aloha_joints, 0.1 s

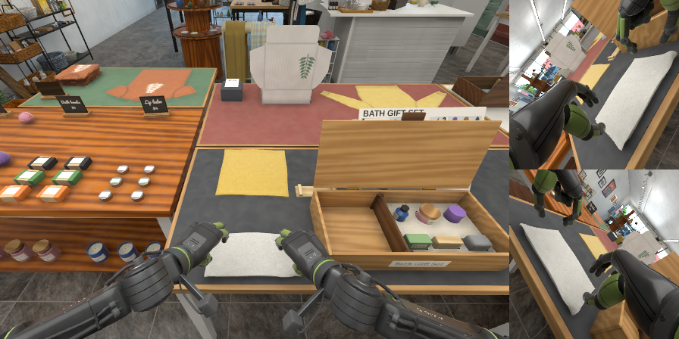R joints 19 45 -60 135 -7 -64 46, 381 -86 91, 37 4 -93, 80 49 34, 40, tips 15 19 125, 24 74 125, 6 75 125, -10 40 66, -21 39 59. L joints 17 45 -53 132 1 -59 40, 402 100 89, 34 -5 -94, -81 49 -32, 41, tips 15 -19 125, 23 -74 125, 6 -74 125, -10 -40 66, -22 -39 59. Torso joints 464. Base. Head 0 43. Camera 105 0 638, 73 0 -68, 0 -100 0
[0.305, 0.784, -0.921, 2.301, 0.025, -1.033, 0.707, 0.42, 0.015, -0.019, 0.125, 0.023, -0.074, 0.125, 0.006, -0.074, 0.125, -0.010, -0.040, 0.066, -0.022, -0.039, 0.059, 0.334, 0.778, -1.048, 2.356, -0.117, -1.111, 0.799, 0.42, 0.015, 0.019, 0.125, 0.024, 0.074, 0.125, 0.006, 0.075, 0.125, -0.010, 0.040, 0.066, -0.021, 0.039, 0.059, 0.464, 0.000, 0.000, 0.000, 0.000, 0.750]

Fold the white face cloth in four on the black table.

[0.448, 0.813, -0.968, 2.233, 0.276, -0.949, 0.559, 0.42, 0.015, -0.019, 0.125, 0.023, -0.075, 0.126, 0.006, -0.075, 0.125, -0.010, -0.040, 0.066, -0.021, -0.040, 0.059, 0.430, 0.804, -1.082, 2.336, 0.060, -1.047, 0.683, 0.42, 0.015, 0.019, 0.125, 0.024, 0.074, 0.125, 0.006, 0.075, 0.125, -0.010, 0.040, 0.066, -0.021, 0.040, 0.059, 0.464, 0.000, 0.000, 0.000, 0.000, 0.749]
